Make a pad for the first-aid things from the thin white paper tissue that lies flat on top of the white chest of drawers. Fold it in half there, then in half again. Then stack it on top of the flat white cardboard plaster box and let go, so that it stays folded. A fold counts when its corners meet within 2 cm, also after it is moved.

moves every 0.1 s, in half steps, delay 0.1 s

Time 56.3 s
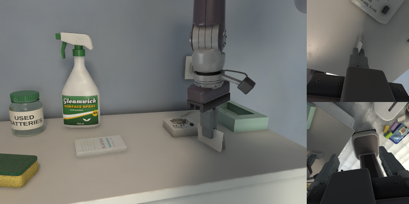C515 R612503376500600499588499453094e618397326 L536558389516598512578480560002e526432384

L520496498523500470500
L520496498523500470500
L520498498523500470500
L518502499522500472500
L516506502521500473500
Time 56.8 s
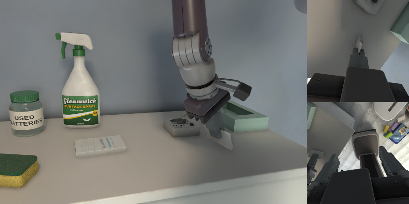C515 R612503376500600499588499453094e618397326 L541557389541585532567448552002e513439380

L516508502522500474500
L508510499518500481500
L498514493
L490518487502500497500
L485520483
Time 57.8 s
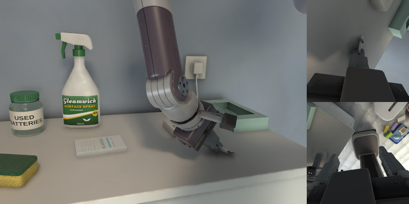C515 R612503376501600499588499453094e618397326 L539564386557570544555428543002e497456371

L501498498
hold
L500498497495500506507
L497498498485500519500
L497498498479500527505
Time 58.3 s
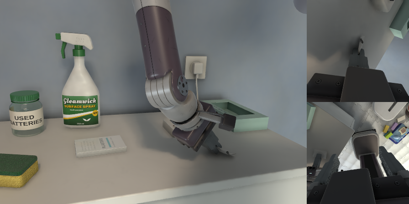C515 R612503376501600499588499453094e618397326 L539564385555571543556430544008e498455371

L499498494477500530500
L499500494477500530506
L496498495479500530500
L495500494479500530510
L493500492477500530500
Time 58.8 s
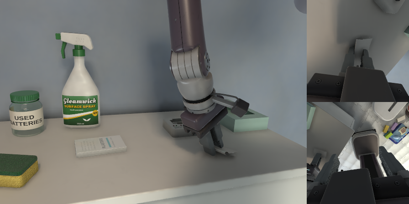C515 R612503376501600499588499453094e618397326 L538564385534590526572457555019e514444380

L492502491477500530511
L491502493477500530500
L492504491478500528506
L493504492483500525500
L499504494488500516500
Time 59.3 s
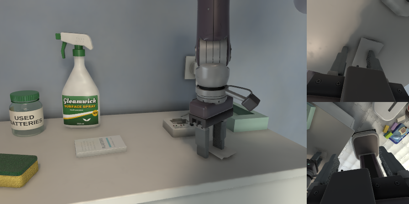C515 R612503376501600499588499453094e618397326 L535566383507600506579491561046e531439383

L501506496
L500506497498500503500
hold
hold
hold
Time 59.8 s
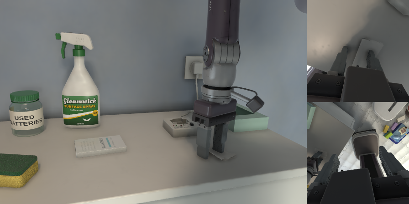C515 R612503376501600499588499453094e618397326 L535567382500600500580500561046e535439383

L500496497
L498486496
L496478495
L495474494
L495474491
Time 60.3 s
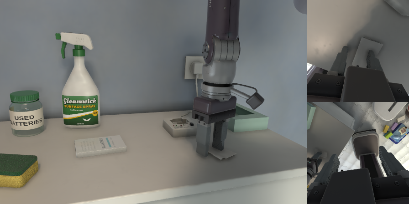C515 R612503376501600499588499453094e618397326 L534564382500600500579501561046e535437382

L492474491500502500506
L494468495500522500500
L498464496500542500507
L503470500500550500500
L507482501500552500505
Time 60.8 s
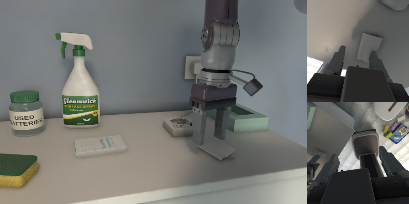C515 R612503376501600499588499453094e618397326 L533557381500600500588500548057e534429381

L509486502500552500500
L508488503500552500505
L506490502500552500500
L504494501500552500505
L503496500499552502500
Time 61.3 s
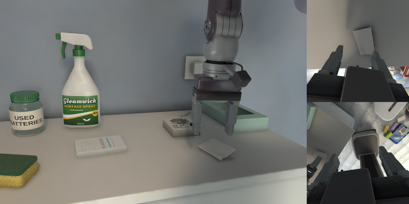C515 R612503376501600499588499453094e618397326 L535553382500600500600500501067e535426381

L503496500500556503512
L504498498500572500500
L502500497500590500510
L500502497500596500500
L498504496500588500500
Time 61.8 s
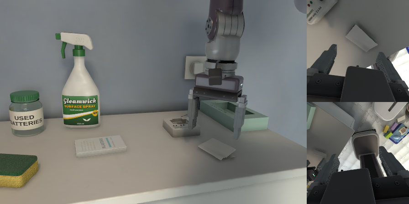C515 R612503376501600499588499453094e618397326 L535553382500600500581500441094e536425381

L501502496500554500500
L501500496500520500500
hold
L500498497
L501500498502498501464
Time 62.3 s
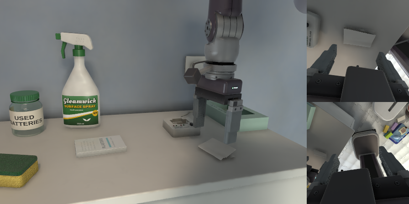C515 R612503376501600499588499453094e618397326 L535554382500600500549500413094e536426382

L498518499
L496538499500498500460
L497544500500498500484
L500538500
L501528498
